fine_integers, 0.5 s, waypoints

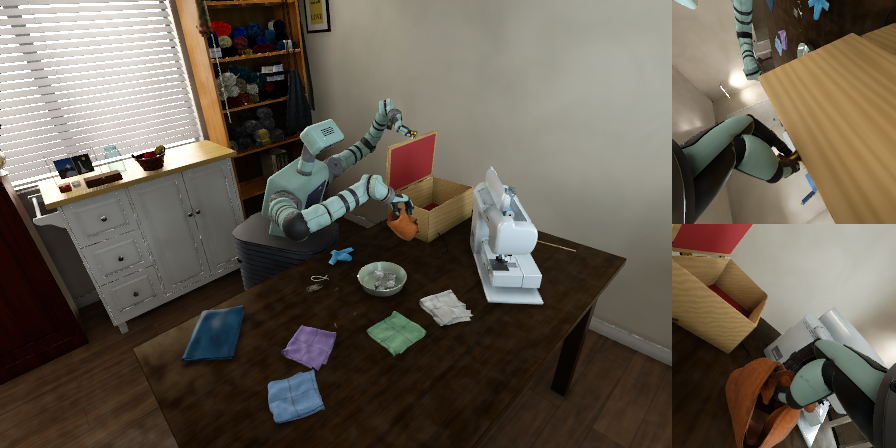R 600 -131 216, 15 15 -98, 69 70 21, 6, tips 10 31 103, 17 49 104, 4 51 105. L 535 300 396, 88 -1 -48, 3 100 2, 1, tips 13 -30 104, 13 -50 106, 5 -38 53. Base. Camera 891 -1321 845, -38 80 -47, 92 39 -8
59977,-13060,21622,11562,28134,3007,618,957,3132,10306,1711,4919,10445,420,5099,10539,53480,30026,39597,359,20682,8,83,1316,-3049,10417,1350,-4985,10553,535,-3798,5313,0,0,0

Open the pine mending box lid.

59968,-13066,21629,11572,28125,2998,0,1379,4399,9832,1710,4222,10226,415,4530,10302,52987,30253,39643,320,20612,-68,16,1388,-4087,10079,1480,-3878,10176,531,-3748,5346,11,14,1
